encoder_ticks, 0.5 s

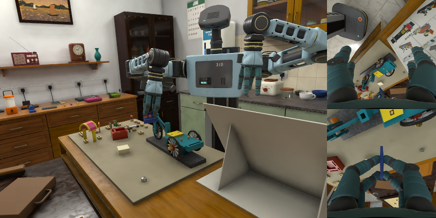R joints 94 32 -83 90 81 -103 17, 529 -149 194, 14 -17 -98, 77 64 0, 0, tips 19 -7 130, 19 9 130, -19 8 131, -19 -8 130. L joints 113 58 -88 112 -69 101 75, 415 208 280, 3 -8 -100, 95 30 0, 112, tips 19 66 131, 19 -66 131, -19 -66 131, -19 66 131. Torso joints 683. Base. Camera 1230 300 404, -85 -47 -23, -47 88 -6
3119,2408,1098,3077,2972,880,2241,0,19,-7,130,19,9,130,-19,8,131,-19,-8,130,3337,2709,1052,3321,1268,3196,2897,112,19,66,131,19,-66,131,-19,-66,131,-19,66,131,683,0,0,2048

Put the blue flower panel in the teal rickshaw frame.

3138,2124,1072,2870,2960,921,2168,0,19,6,123,19,-14,118,-19,-15,117,-19,15,117,3338,2709,1053,3320,1269,3197,2897,112,19,66,131,19,-66,131,-19,-66,131,-19,66,131,683,0,0,2048
